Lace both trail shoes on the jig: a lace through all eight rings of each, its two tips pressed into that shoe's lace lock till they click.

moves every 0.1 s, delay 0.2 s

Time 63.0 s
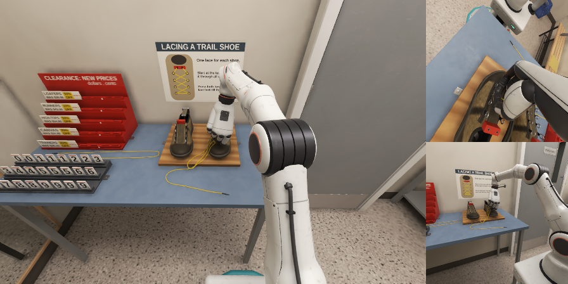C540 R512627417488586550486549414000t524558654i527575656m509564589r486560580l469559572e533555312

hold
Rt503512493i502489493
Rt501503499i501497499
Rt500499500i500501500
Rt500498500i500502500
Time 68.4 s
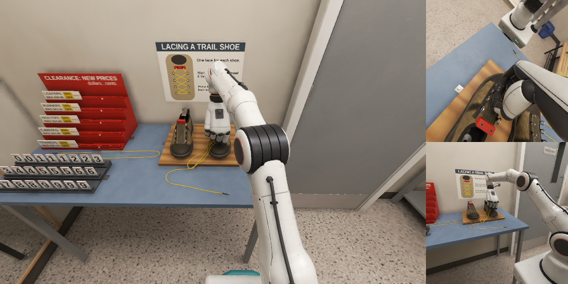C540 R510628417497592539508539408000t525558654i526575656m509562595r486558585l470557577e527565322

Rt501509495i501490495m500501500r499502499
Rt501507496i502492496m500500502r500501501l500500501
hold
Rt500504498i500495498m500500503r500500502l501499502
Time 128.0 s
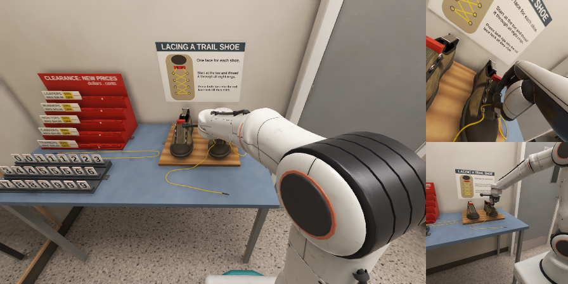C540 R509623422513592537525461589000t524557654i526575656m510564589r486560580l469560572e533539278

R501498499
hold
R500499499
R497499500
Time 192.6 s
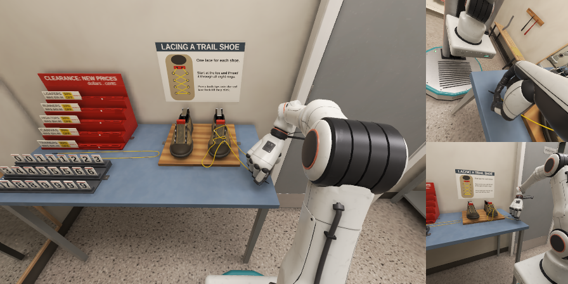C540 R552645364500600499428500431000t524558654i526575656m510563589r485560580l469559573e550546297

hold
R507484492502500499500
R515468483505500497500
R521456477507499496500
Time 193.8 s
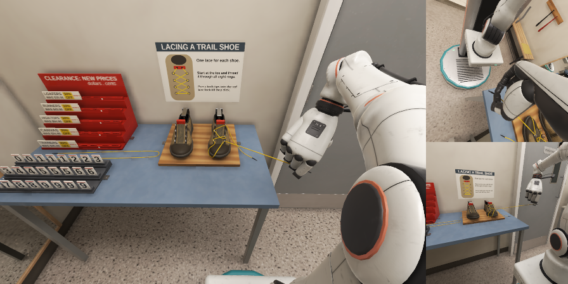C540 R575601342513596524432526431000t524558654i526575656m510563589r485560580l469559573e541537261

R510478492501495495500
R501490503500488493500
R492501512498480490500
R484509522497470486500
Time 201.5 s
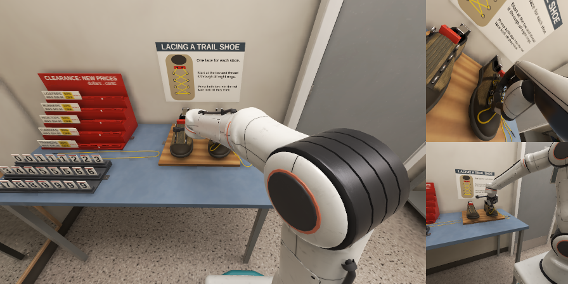C540 R506627416523593527523467592000t524558654i526575656m510563589r485560580l469559573e530540280

hold
Rt503516490i503484490m500501501r500501500l500500501
Rt502506495i502494495m499501505r500498503l500500503
Rt500495499i499505499m499499513r500498507l501498506
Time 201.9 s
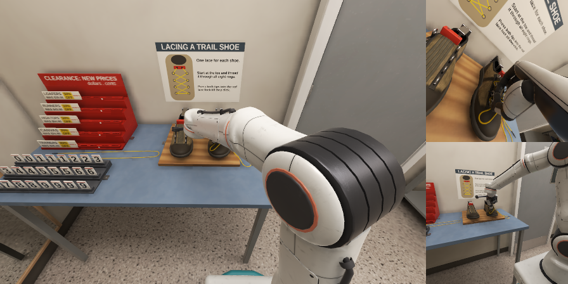C540 R505626416523593527523468592000t524558654i526575656m510563589r485560580l469559573e530540280

Rt500490501i498510500m499500511r500498512l501496510
Rt501489502i498511502m500501506l501497508
Rt502490503i499506502m500500503r500500506l501499505
Rt502491503i499501501m500500502l501500502
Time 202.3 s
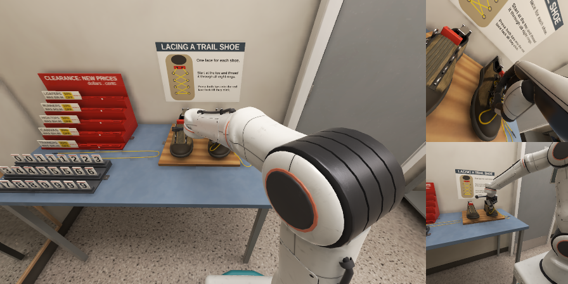C540 R505626416523593527523468592000t523554653i526582656m509563601r486557590l469556581e530540280

Rt503492503
R501499498m500499502
R502494495t503493503i500499499m500499502
R504490493
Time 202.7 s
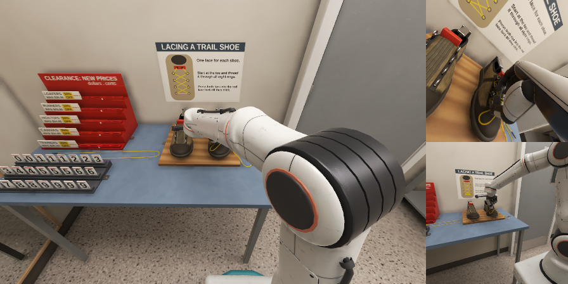C540 R505626416523594527523468592004t523549653i525586657m509563603r486558593l470556585e530540280

R506489493
R507491495t499502500
Rt499505499
hold
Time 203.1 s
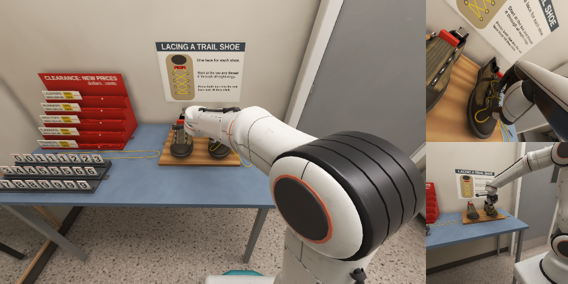C540 R507622414523593528523467592009t526543656i525585657m509562605r486558593l470556585e532539276

hold
hold
hold
R493503500506500493500
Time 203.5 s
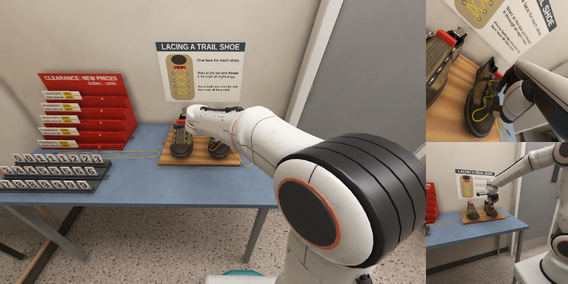C540 R507622414523593527523467592004t525548655i525585657m509562605r486558593l470556585e532539276

R484507501512499487500
R479509501514498485500
R482509502514498486500
R489511503510499491500
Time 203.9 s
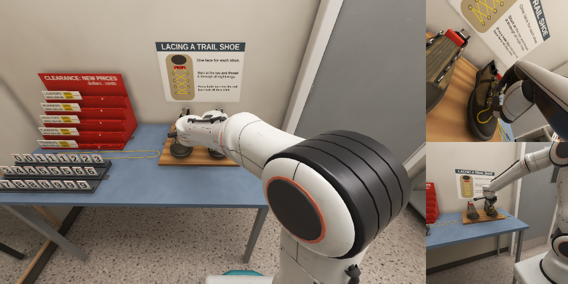C540 R502624415536584540516452586004t525548655i525585657m509562605r486558593l470556585e528540279

R497513504505500496500
R502509503
R502504501
hold
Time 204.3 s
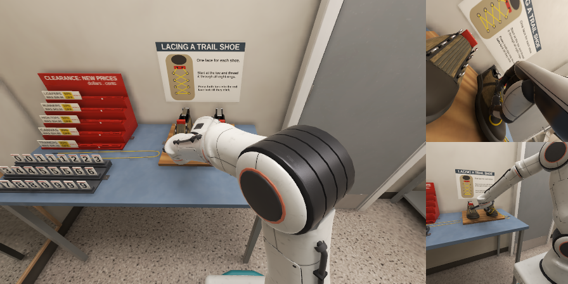C540 R500628417543577548511443581004t525548655i525585657m509562605r486558593l470556585e523543285

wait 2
R502499501t500502500i501496500
R502499503t500503500i501495500
Rt500504500
Rt500505499i500495500
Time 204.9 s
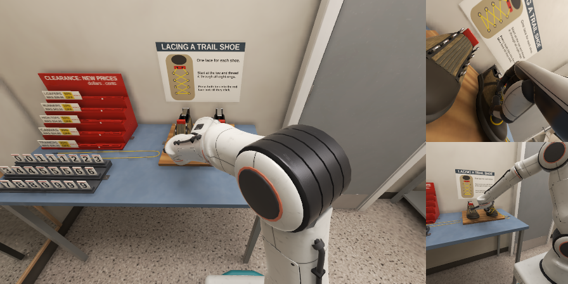C540 R500628417543577548511443582003t525548655i526583657m509562605r486558593l470556585e523543285

Ri500495500
Rt499504499i500495500
R501499500500499500500t499504500i500495500
Ri501495499
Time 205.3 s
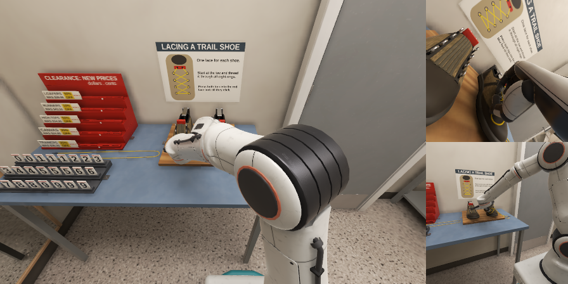C540 R500628418543577548511443582000t525552655i526578657m509562605r486558593l470556585e523543285

Rt500505500i501495499
Rt500505500i501495499
Rt500501499i500499499
Rt500504497i501495497m500500499r500500499l500500499
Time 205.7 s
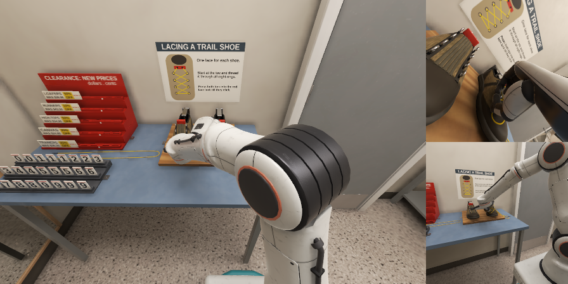C540 R500628418542577548510443582000t525556655i527573657m509562605r486558593l470556585e523543285

Rt500505497m500500496r500500497l500501497
R501499500501500501500r500500496l501500496
R496498501502500506500i500494497m500500495r500500496l501501496
R491498503504500511500i500495497m500500496r500501496
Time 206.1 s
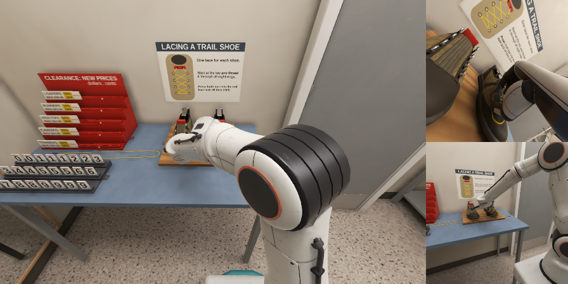C540 R500628418542577548510443582000t525556655i527573657m509562602r486558591l469556583e523543285

R489498504505500512500i501495497l500501498
R489498503504500511500
R494499501502500507500
R499499500501500502500
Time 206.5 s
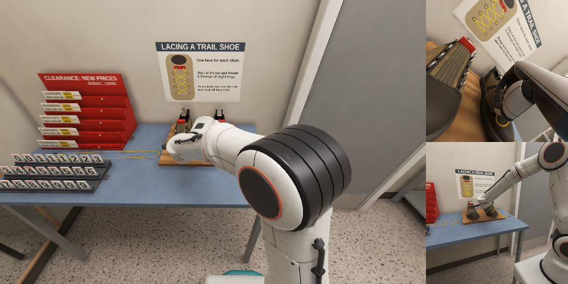C540 R495628420531580552519441579000t524556655i527573657m509562598r486558587l470557579e523543285

hold
hold
hold
hold
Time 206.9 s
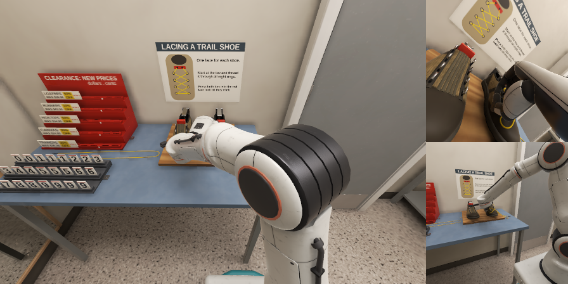C540 R494628420528580553521441578000t524556655i527573657m509562598r486558587l470557579e523543285

hold
R502499499
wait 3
R498497492493488500500
R495496485487478499500
R497495484488479499500
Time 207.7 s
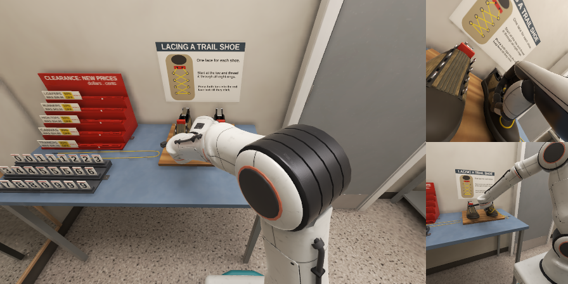C540 R494628420527581553519442579000t524556655i527573657m509562598r486558587l470557579e526541282

R497498489491485500500
R497498492493488501500
R498497493493489500500
R498497492493489500500
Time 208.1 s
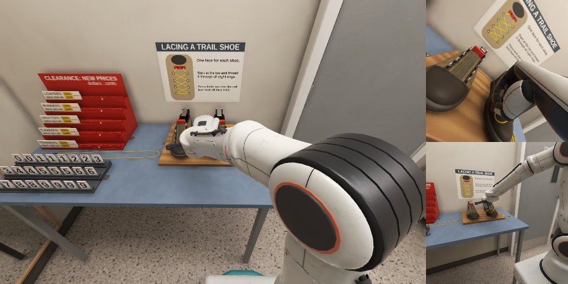C540 R491628414515588545495456590000t524556655i527573657m509562598r486558587l470557579e533539274

R498498493494489500500
R498498493494489500500
R498498493494491500500
R498498494495492500500
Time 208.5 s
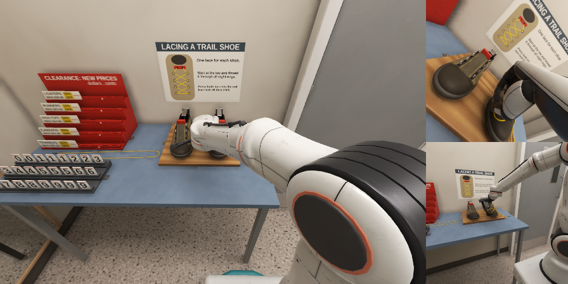C540 R490628411509592538479465591000t524556655i527573657m509562598r486558587l470557579e535538271

R499498496496493500500
R499498496496493500500
R499498495495493500500
R499499495496493500500
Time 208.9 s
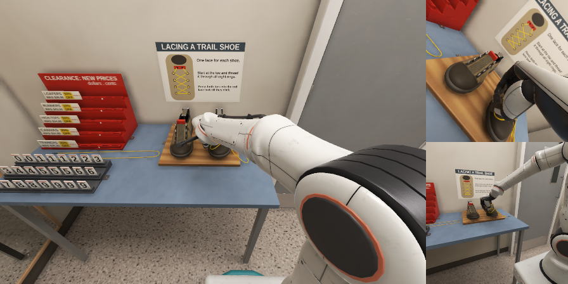C540 R488627409506594532468471590000t524556655i527573657m509562598r486558587l470557579e536538270

R498499495496493501500
R498499495496494500500
R498498496496493500500
R498499495495493500500
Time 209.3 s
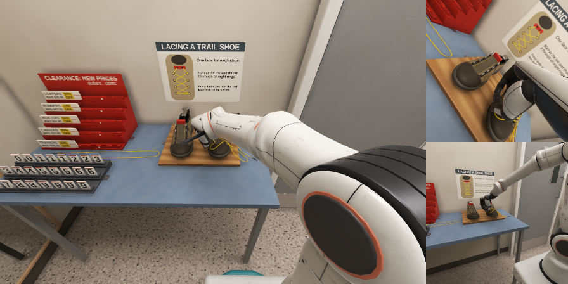C540 R488627406504596527458477588000t524556655i527573657m509562598r486558587l470557579e536538270

R498498495495493500500
R497499492495491500500
R496500487493486500500
R495500484492483500500
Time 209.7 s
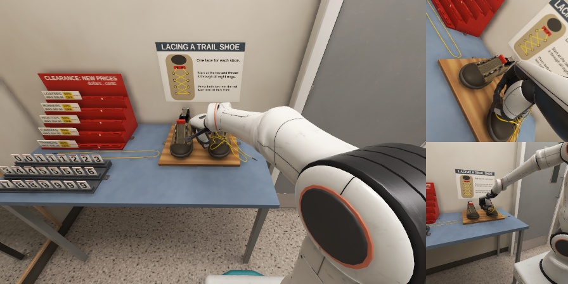C540 R486627404502598520449484584000t524556655i527573657m509562598r486558587l470557579e536538272

R496503479492482499500
R497506472494481499500
R497510464496481499500
R499512459497483499500
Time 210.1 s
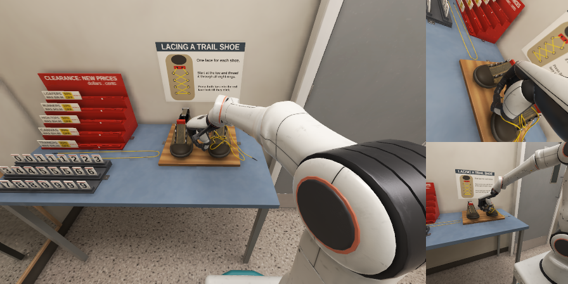C540 R484628396501599510429493570000t524556655i527573657m509562598r486558587l470557579e537538273

R500514456498484499500
R499515455498484500500
R498516456498485500500
R497516459497488499500
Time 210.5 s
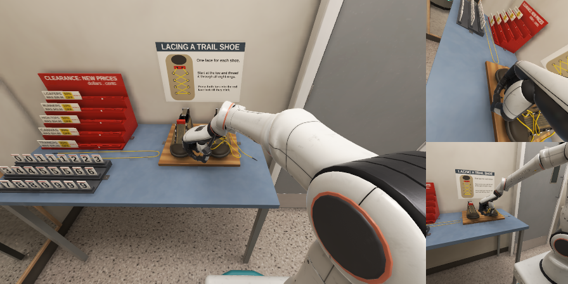C540 R483634378500600509413496549000t524556655i527573657m509562598r486558587l470557579e539537265

R494516462495492499500
R492516465494496500500
R492515473494499500500
R495514484495500500500
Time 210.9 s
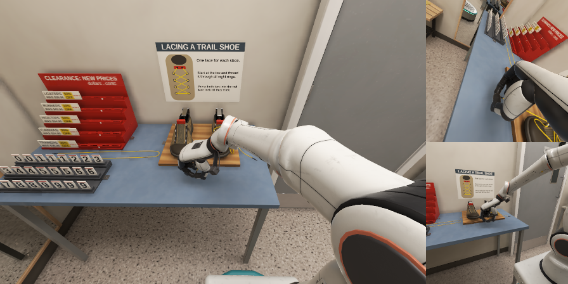C540 R481641361500600505406498535000t524556655i527573657m509562598r486558587l470557579e540537259

R499514494
R503515503
R504512506
hold
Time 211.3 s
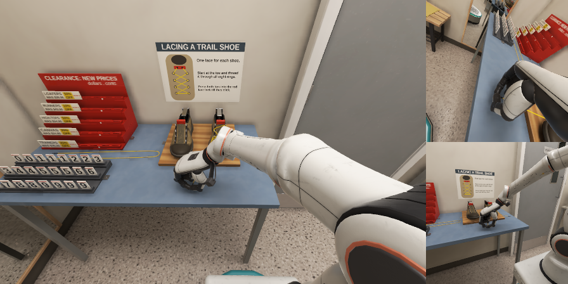C540 R479647355500600500406500535000t524556655i527573657m509562598r486558587l470557579e539537262

hold
hold
hold
hold
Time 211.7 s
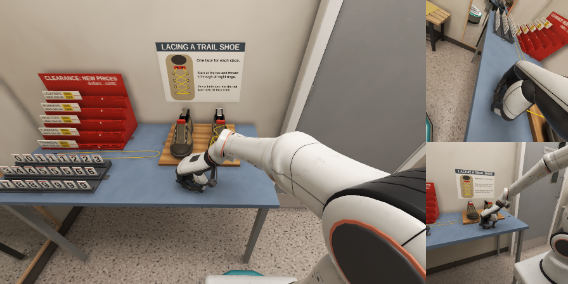C540 R479650356500600500406500535000t524556655i527573657m509562598r486558587l470557579e539537263

Rt500502499i500498499
Rt500499500i500499500
Ri500501500
Rt500498500i500502500
Rt500498500i500503500
Rt500497500i499504501
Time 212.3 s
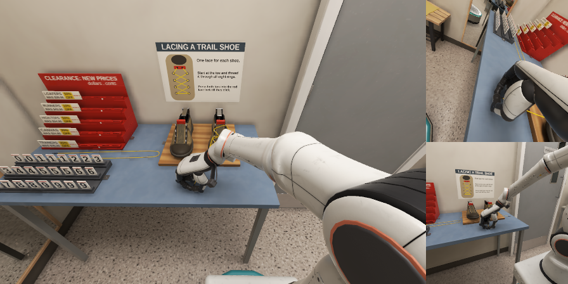C540 R479650356500600500406500535000t524555655i527573657m509562598r486558587l470557579e539537263

Rt500492500i498513501m500500503r500499503l500499502
Rt500494500i498514500r500499504l500499503
Rt500497500i498513500m500499505r500499504l501498504
Rm500500503r500500503l501500502
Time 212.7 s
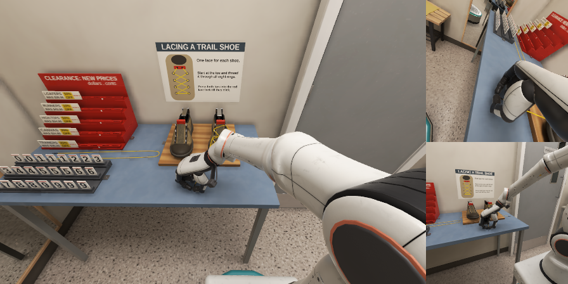C540 R479650356500600500406500535001t524549655i526581657m509562600r486558589l469556580e539537263

R501498502m500500503r500500503l501500502
R503493506i499500500m500501502l500500502
R506490513i500497500m500500502
R508492519i500495500
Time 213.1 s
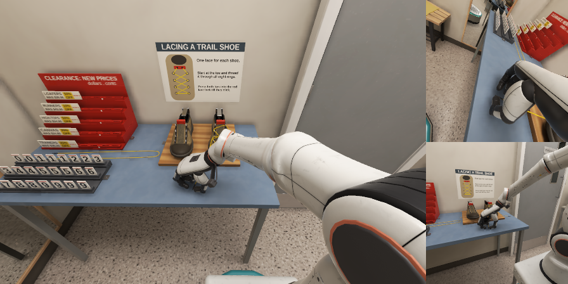C540 R480649357500600500406500535006t524548655i525591656m509561604r486557593l470556583e539537263

R507496517
R504498508i500497500
Ri500498500
hold
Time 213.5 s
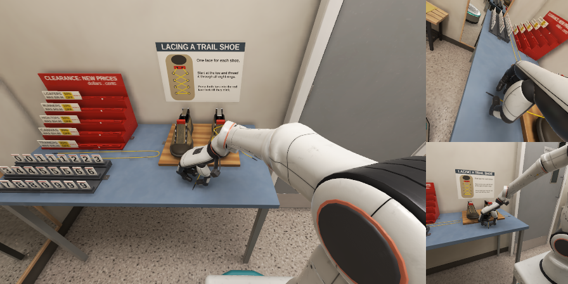C540 R482646364500600499406500535004t524548655i525586657m509561605r486557594l469555585e538537268

hold
hold
hold
hold
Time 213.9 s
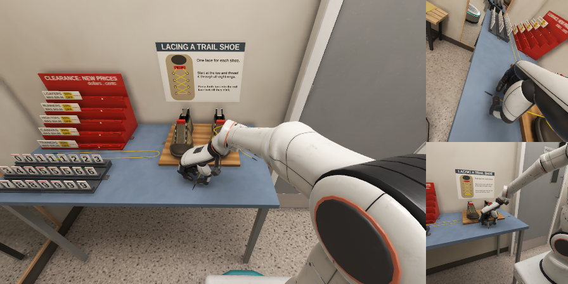C540 R482646364500600500406500535003t524548655i525585657m509561605r486557594l469555585e538537267

hold
hold
hold
hold
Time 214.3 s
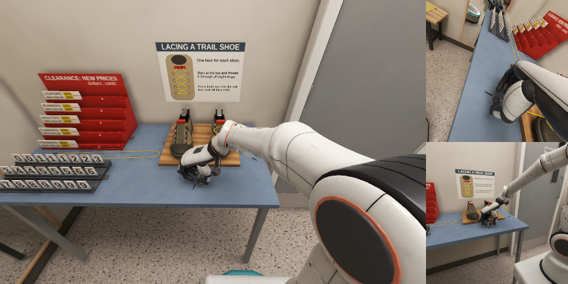C540 R482646364500600500406500535003t524548655i525585657m509561605r486557594l469555585e538537267

hold
hold
hold
hold
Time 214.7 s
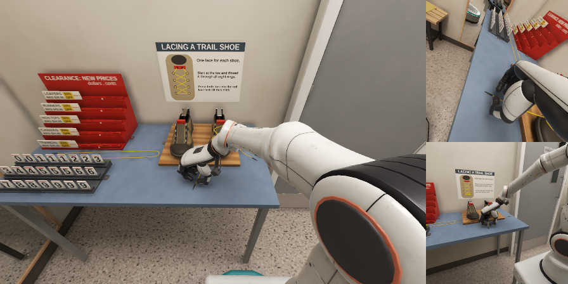C540 R482646364500600500406500535003t524548655i525585657m509561605r486557594l469555585e538537267

hold
hold
hold
hold
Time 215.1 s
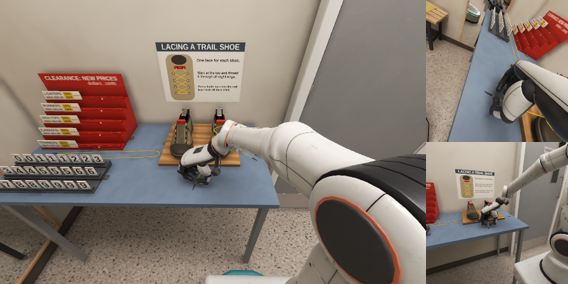C540 R482646364500600500406500535003t524548655i525585657m509561605r486557594l469555585e538537267

R500502497500496500500
R500505494500493500500
R500505495500495500500
R500504498
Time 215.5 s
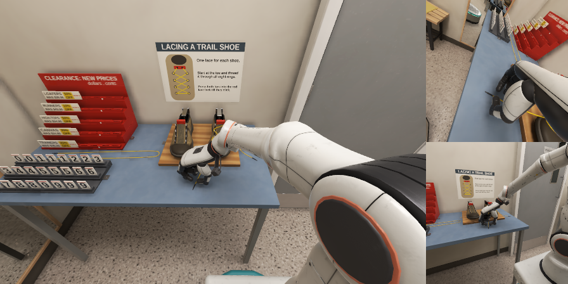C540 R482647363500600500405500531003t524548655i525585657m509561605r486557594l469555585e538538269

R501505499
R501506499
R501504500
hold
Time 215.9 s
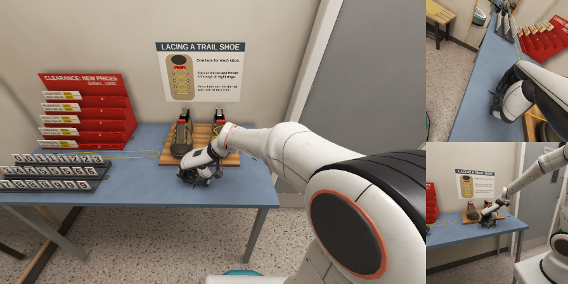C540 R482650362500600500404500528003t524548655i525585657m509561605r486557594l470555585e538538270

hold
hold
hold
Rt500504500i500496501
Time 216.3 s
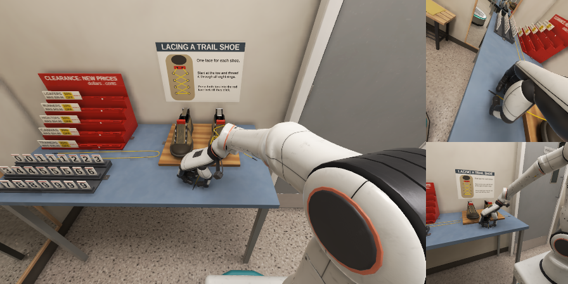C540 R482650363500600500404500528003t524548655i525585656m509561605r486557594l470555585e538538270

hold
Rt500504500i500496501
Rt500504500i500496501
Ri500496501
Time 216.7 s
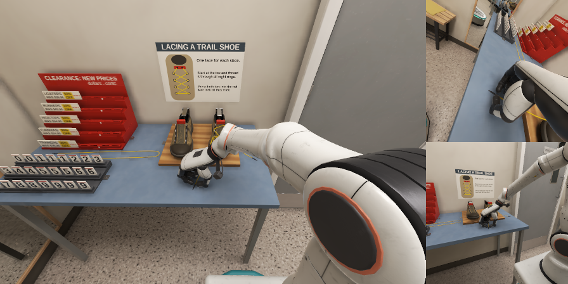C540 R482650363500600500404500528000t524552655i526581656m509561605r486557594l470555585e538538270

Rt500504500i500496501
Rt500504500i500496501
Rt500504500
Rt501503498i501497499
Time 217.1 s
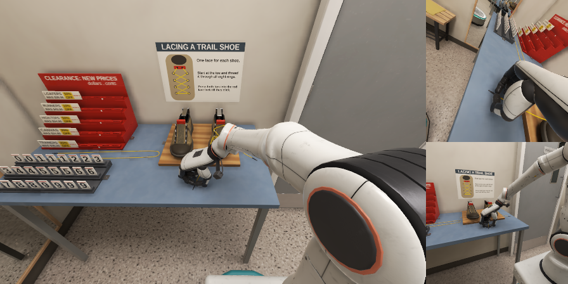C540 R482650363500600500404500528000t524556655i526576656m509561605r486557594l470555585e538538270

Rt502510494i502490494m500500497r500500497l501501497
Rt503518490i504483490m500499495r500500496l501501496
Rt503520489i504482489r500500496
R501500499m500500495r500500496l501501496
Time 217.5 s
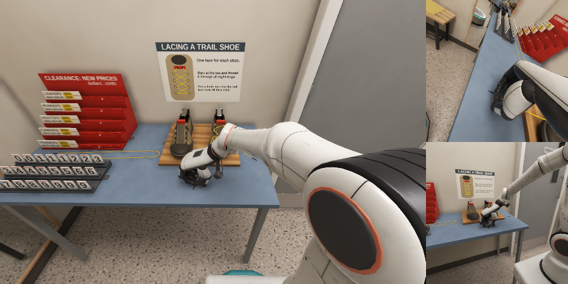C540 R482650363500600500404500528000t524557655i527575656m509561603r486557592l470556583e538538270

R501497499m500500495r500500496
R500491497r500501496l501501497
R499485495i504481488m500500496r500501496l500501497
R499487495m500500496r500501496l500501497
